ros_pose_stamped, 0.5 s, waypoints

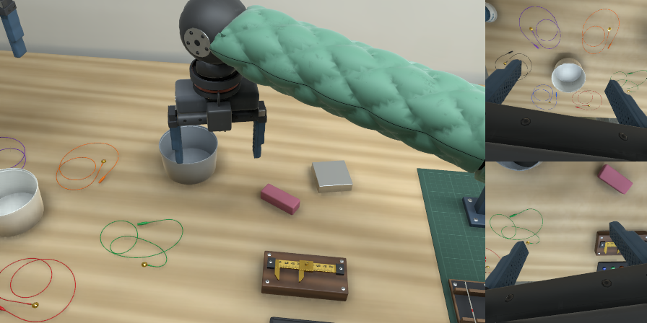R 687 -8 172, 0 0 -100, 37 -93 0, 107. L 718 379 275, 0 0 -100, 0 -100 0, 110. Camera 162 -176 692, 69 17 -70, 26 -97 2
right_pose: {position: {x: 0.6868, y: -0.0081, z: 0.1719}, orientation: {x: 0.982, y: 0.188, z: -0.001, w: 0.002}}
right_gripper: {position: 0.1070}
left_pose: {position: {x: 0.7185, y: 0.3792, z: 0.2746}, orientation: {x: 1.000, y: 0.000, z: -0.001, w: 0.000}}
left_gripper: {position: 0.1100}

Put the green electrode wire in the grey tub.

right_pose: {position: {x: 0.6313, y: 0.0757, z: 0.1163}, orientation: {x: 0.948, y: 0.319, z: -0.003, w: 0.000}}
left_pose: {position: {x: 0.7187, y: 0.3789, z: 0.2745}, orientation: {x: 1.000, y: 0.000, z: -0.001, w: 0.000}}
